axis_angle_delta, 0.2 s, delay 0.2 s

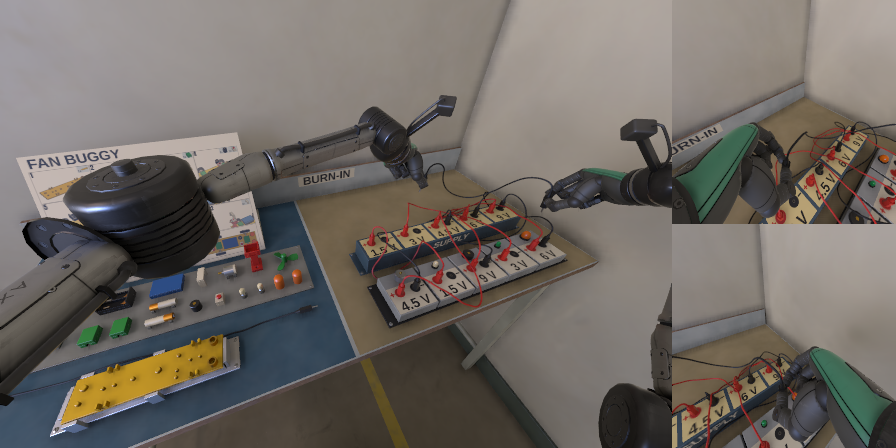R 589 -450 173, 34 45 -83, 83 -56 3, 2, tips 18 34 107, 19 56 108, 6 45 63, -10 43 56, -22 42 51. L 653 -204 183, -5 -56 -83, -100 8 0, 1, tips 18 -34 107, 19 -56 109, 7 -45 63, -10 -43 55, -22 -42 51. Base. Head 0 31. Camera 160 0 473, 76 0 -64, 0 -100 0

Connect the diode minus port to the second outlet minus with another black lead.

right position: -1.7 0.7 -7.7; rotation: 0.91 -0.33 -0.26 6.0; gripper: 0.0; thumb: 0.1 1.4 -0.7; index: 0.2 -1.3 -0.8; middle: 0.0 0.0 0.0; ring: 0.0 0.0 0.0; little: 0.1 0.0 0.1
left position: -1.4 -0.8 -7.4; rotation: -0.99 0.00 -0.12 5.9; gripper: 0.0; thumb: 0.1 -1.4 -0.8; index: 0.2 1.4 -0.9; middle: 0.0 -0.1 -0.2; ring: 0.0 -0.1 -0.1; little: 0.0 0.0 -0.1
base: 0.0 0.0 0.0
